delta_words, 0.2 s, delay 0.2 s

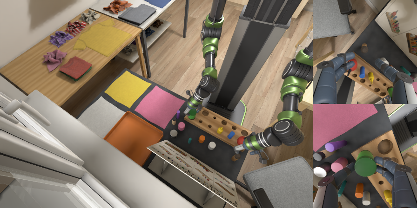R 157 915 489, -1 100 0, 86 1 51, 40, tips 0 -28 145, 12 29 146, -12 29 147. L 367 837 228, -1 100 0, -100 -1 -4, 47, tips 0 33 146, 12 -32 146, -12 -32 147. Base. Camera 1000, -6 85 52, 100 7 0

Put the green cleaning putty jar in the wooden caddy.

R down 3 tipaway 0 close 15t500513497i500490498m500489498 L right 0 close 1t500500500i500500500m500500500
